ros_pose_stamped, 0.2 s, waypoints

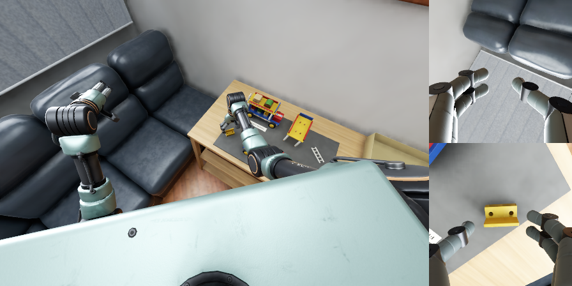R 562 -208 835, 0 -1 -100, -14 99 -1, 69, tips 0 -43 145, 12 43 147, -12 43 146. L 592 313 1182, 89 17 -43, -37 82 -44, 31, tips 0 24 145, 12 -24 147, -12 -23 146. Base. Camera 116 -12 1563, 45 -10 -89, -21 -98 0
right_pose: {position: {x: 0.5616, y: -0.2077, z: 0.8354}, orientation: {x: 0.069, y: -0.998, z: 0.004, w: 0.001}}
right_gripper: {position: 0.0690}
right_thumb: {thumb_x: 0.0000, thumb_y: -0.0434, thumb_z: 0.1451}
right_index: {index_x: 0.0115, index_y: 0.0427, index_z: 0.1467}
right_middle: {middle_x: -0.0115, middle_y: 0.0426, middle_z: 0.1465}
left_pose: {position: {x: 0.5922, y: 0.3127, z: 1.1824}, orientation: {x: -0.289, y: 0.794, z: -0.086, w: 0.528}}
left_gripper: {position: 0.0305}
left_thumb: {thumb_x: 0.0000, thumb_y: 0.0241, thumb_z: 0.1455}
left_index: {index_x: 0.0115, index_y: -0.0238, index_z: 0.1469}
left_middle: {middle_x: -0.0115, middle_y: -0.0233, middle_z: 0.1464}
base: {forward: 0.0000, left: 0.0000, turn_left: 0.000}

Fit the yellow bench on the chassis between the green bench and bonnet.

right_pose: {position: {x: 0.5607, y: -0.2070, z: 0.8293}, orientation: {x: 0.069, y: -0.998, z: 0.004, w: 0.001}}
right_gripper: {position: 0.0694}
right_thumb: {thumb_x: 0.0000, thumb_y: -0.0437, thumb_z: 0.1451}
right_index: {index_x: 0.0115, index_y: 0.0430, index_z: 0.1467}
right_middle: {middle_x: -0.0115, middle_y: 0.0434, middle_z: 0.1465}
left_pose: {position: {x: 0.5921, y: 0.3126, z: 1.1826}, orientation: {x: -0.289, y: 0.794, z: -0.087, w: 0.527}}
left_gripper: {position: 0.0303}
left_thumb: {thumb_x: 0.0000, thumb_y: 0.0245, thumb_z: 0.1457}
left_index: {index_x: 0.0115, index_y: -0.0240, index_z: 0.1477}
left_middle: {middle_x: -0.0115, middle_y: -0.0230, middle_z: 0.1463}
base: {forward: 0.0001, left: 0.0000, turn_left: 0.000}
